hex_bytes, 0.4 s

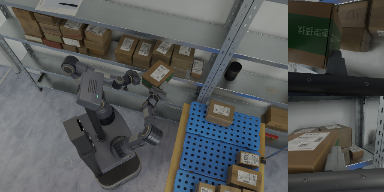R 176 1342 852, 54 -4 84, 84 -1 -54, 0. L 27 1337 922, 74 35 57, -63 6 78, 0. Base. Camera 2583, 2 87 49, 100 -2 0

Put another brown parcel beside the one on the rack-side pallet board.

8027F2801800800800FF380080E7FB800800800FD581B7ED7E8
